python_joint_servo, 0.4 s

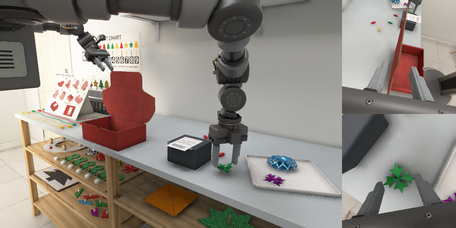R joints 89 57 -123 82 -54 5 -113, 503 -506 841, 3 4 -100, 76 -65 0, 58. L joints 99 32 -100 70 -51 49 -130, 632 144 1118, -9 -76 -64, -99 11 1, 40. Torso joints 787. Base. Camera -158 -708 1149, 83 51 -22, 52 -85 1
right.servo_j([1.552, 0.990, -2.139, 1.429, -0.943, 0.090, -1.965])
right.gripper.move(0.058)
left.servo_j([1.727, 0.561, -1.751, 1.213, -0.898, 0.856, -2.273])
left.gripper.move(0.040)
torso.move(0.787)
base.move(0.000, 0.000, 0.000)

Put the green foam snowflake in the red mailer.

right.servo_j([1.593, 1.005, -2.134, 1.458, -0.983, 0.091, -1.959])
right.gripper.move(0.052)
left.servo_j([1.727, 0.564, -1.750, 1.218, -0.897, 0.853, -2.272])
